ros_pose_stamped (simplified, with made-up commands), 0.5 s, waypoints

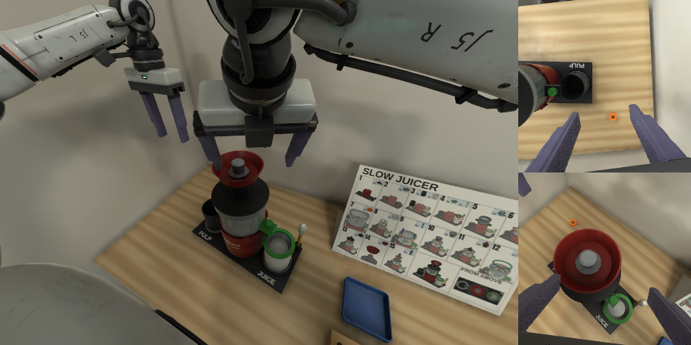R 395 176 386, 40 25 -88, 53 -85 0, 128. L 446 469 354, 0 0 -100, -7 100 0, 72. Base. Camera 146 39 585, 70 35 -62, 45 -89 0
right_pose: {position: {x: 0.3953, y: 0.1764, z: 0.3860}, orientation: {x: -0.932, y: -0.270, z: -0.232, w: 0.068}}
right_gripper: {position: 0.1280}
left_pose: {position: {x: 0.4460, y: 0.4687, z: 0.3541}, orientation: {x: -0.034, y: 0.999, z: 0.001, w: 0.000}}
left_gripper: {position: 0.0721}
base: {forward: 0.0000, left: 0.0000, turn_left: 0.000}

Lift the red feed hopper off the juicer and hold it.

right_pose: {position: {x: 0.4007, y: 0.2174, z: 0.3876}, orientation: {x: -0.898, y: -0.322, z: -0.281, w: 0.103}}
left_pose: {position: {x: 0.4461, y: 0.4688, z: 0.3540}, orientation: {x: -0.034, y: 0.999, z: 0.000, w: -0.001}}
base: {forward: -0.0001, left: 0.0000, turn_left: 0.000}
